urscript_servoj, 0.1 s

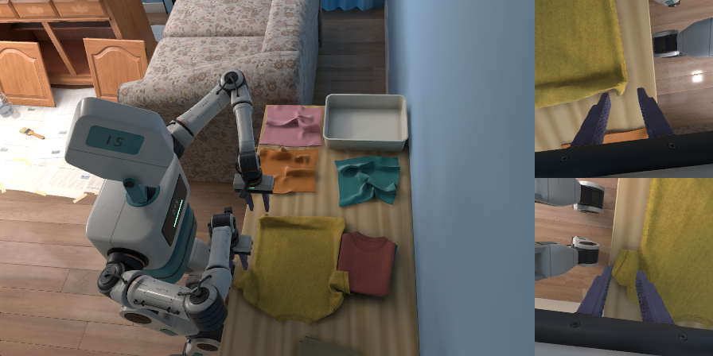R joints 110 18 -107 124 -80 71 11, 300 -38 93, 0 0 -100, 100 0 0, 40. L joints 110 52 -112 131 -85 77 -14, 336 193 91, 0 0 -100, -100 0 0, 45. Torso joints 305. Base. Camera 656 -701 1493, -18 58 -79, 98 14 -11
servoj([1.9167, 0.3209, -1.8728, 2.1649, -1.3961, 1.2408, 0.1909]) # right
rq_move(175) # right
servoj([1.9254, 0.9022, -1.9615, 2.2863, -1.4760, 1.3464, -0.2434]) # left
rq_move(165) # left
set_torso([0.305])
set_base([0.000, 0.000, 0.0000])

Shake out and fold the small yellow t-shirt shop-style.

servoj([1.9084, 0.3193, -1.8801, 2.1643, -1.4079, 1.2354, 0.1936]) # right
servoj([1.9151, 0.8978, -1.9656, 2.2861, -1.4879, 1.3396, -0.2384]) # left
set_base([0.000, 0.000, 0.0001])
